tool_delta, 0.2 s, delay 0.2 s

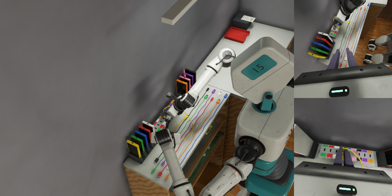R -62 1461 1249, -53 77 36, 56 0 83, 7. L -39 1314 958, 4 83 55, 99 3 -12, 28. Base. Camera 1544, -8 72 69, 99 11 0

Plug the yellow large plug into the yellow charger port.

R500500507500500500493 L500500500500500500500 B500500500
